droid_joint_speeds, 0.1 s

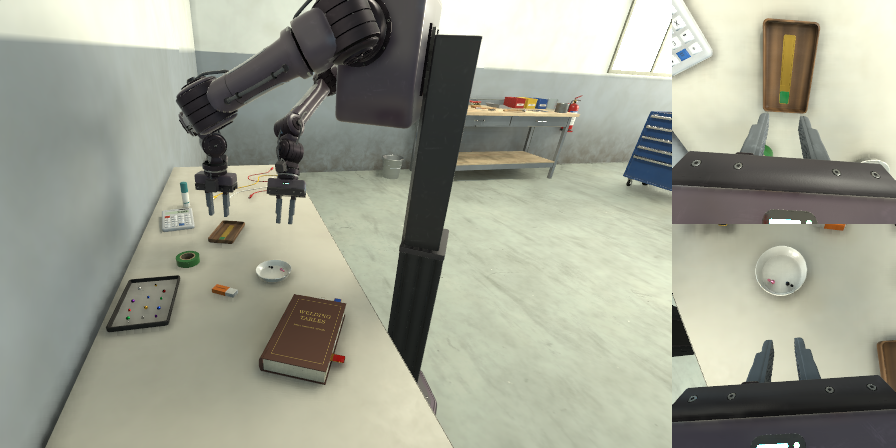R joints 67 28 -113 104 -37 -10 48, 300 33 99, -14 45 -88, 96 29 0, 25. L joints 59 15 -80 63 -78 -28 59, 504 72 100, 0 3 -100, -96 -28 0, 36. Torso joints 893. Base. Camera -149 866 541, 29 -85 -43, -94 -35 5

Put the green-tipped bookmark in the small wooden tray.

[0.00, 0.00, 0.00, 0.00, 0.00, 0.00, 0.00, 0.77, 0.21, 0.03, -0.29, 0.12, 0.03, 0.26, 0.20, 0.67, 0.000, 0.000, 0.000, 0.00]
